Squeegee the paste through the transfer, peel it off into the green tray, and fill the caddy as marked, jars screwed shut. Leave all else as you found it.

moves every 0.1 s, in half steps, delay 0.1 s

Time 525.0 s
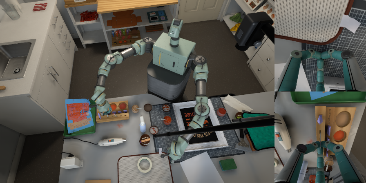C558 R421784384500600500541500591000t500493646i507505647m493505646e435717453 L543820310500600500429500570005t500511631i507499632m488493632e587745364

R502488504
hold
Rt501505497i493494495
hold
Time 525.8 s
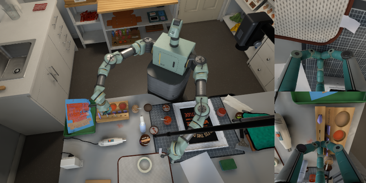C558 R421783384500600500541500591000t500492646i507504647m493504646e435717453 L543820310500600500429500570006t500511631i507499632m487493632e587745364

R503510503
R503506503
hold
hold
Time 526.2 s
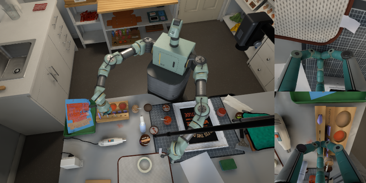C558 R421785384500600500541500591000t500492646i507504647m493504646e435718453 L543820310500600500429500570006t500511631i507499632m487493632e587745364

R502518504 L504492504
R502538504t500504498i495496497m504497497 L509486505
R502548504t500501499i498499499m502499499 L517478505
R500540503t500499500i501500500m499501500 L526474504
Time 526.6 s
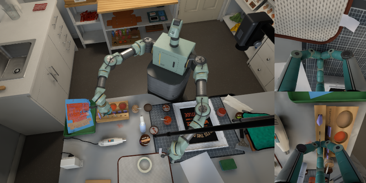C558 R421789384500600500541500591000t500492646i507504647m493504646e435720453 L544819310500600500429500570006t500511631i507499632m488493633e588744364

R502524504t500498500i502501500m498501500 L543468504
R502508504t500497500i503502500m497502500 L558466507
R503492503t500496500i504502500m496502500 L562462518501496501500
R503480503t500495500i504502500m496503500 L554458533505490507500
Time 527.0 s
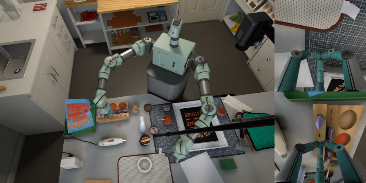C558 R421794384500600500541500591006t500489647i510506647m491505646e434723453 L552814311500600500429500570005t500511631i507499632m488493633e596741364

R503460503m497502500 L537454561509474517500
R509440505499498499500t500497500i503502500m497502500 L521446584513458528500
R533428511497484492500t500497500i503502500m497502500 L508442604517450532500
R562424518494470483500 L500440613521446533500
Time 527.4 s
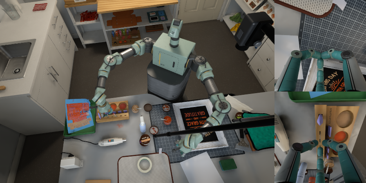C558 R421786384500600500541500591015t500484647i513508647m487508646e434720454 L557806322488599504418488556005t500511631i507499632m488493633e615737365

R586428524489456476500 L493442615526448531500
R598430527485450472500 L486442614528448531500
R605432528482446470500 L474440612531450531500
R607432527480446471500 L463440609533452530500
